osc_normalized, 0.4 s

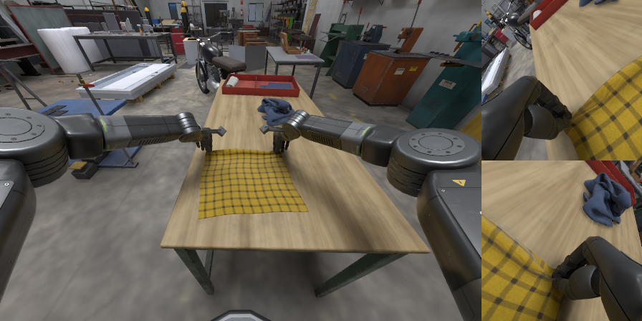R 735 -168 815, 1 0 -100, 100 4 1, 0, tips 15 39 125, 21 50 125, 4 48 125, -13 47 122, -28 49 109. L 718 132 842, 13 -2 -99, -99 7 -13, 0, tips 13 -41 124, 21 -48 125, 5 -48 125, -12 -47 122, -28 -49 109. Base. Camera 167 -1 1270, 74 -1 -67, -1 -100 0

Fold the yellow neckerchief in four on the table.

[-0.016, 0.001, 0.049, 0.028, -0.069, 0.001, 1.00, 0.000, 0.000, 0.000, 0.000, 0.000, 0.000, 0.000, 0.000, 0.000, 0.000, 0.000, 0.000, 0.000, 0.000, 0.000, 0.003, 0.000, -0.002, 0.000, 0.000, 0.000, 0.99, 0.000, 0.000, 0.000, 0.000, 0.000, 0.000, 0.000, 0.000, 0.000, 0.000, 0.000, 0.000, 0.000, 0.000, 0.000, 0.000, 0.000, 0.000]
